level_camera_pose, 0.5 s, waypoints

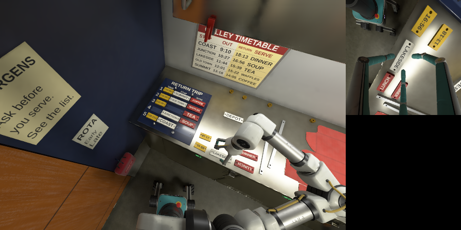R 268 782 161, 0 100 0, 41 0 91, 57, tips 0 -35 199, 29 18 200, -30 17 199. Base. Camera 819, 0 89 45, 100 1 0
R567696290500600500541500591057t500500500i500500500m500500500 B500500500

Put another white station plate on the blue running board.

R567702290500600500541500591057m501500500
